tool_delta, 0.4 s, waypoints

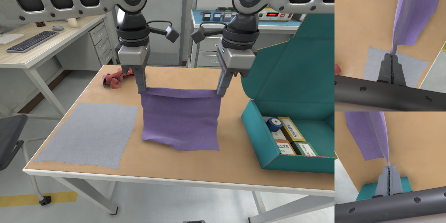R 150 240 318, 0 100 0, 7 0 100, 2. L -72 240 333, 0 100 1, -6 1 -100, 2. Base. Head -3 46. Camera 392, 0 72 70, 100 0 0

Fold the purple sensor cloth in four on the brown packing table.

R502502483500500500503 L499497483500500500502 B500500500
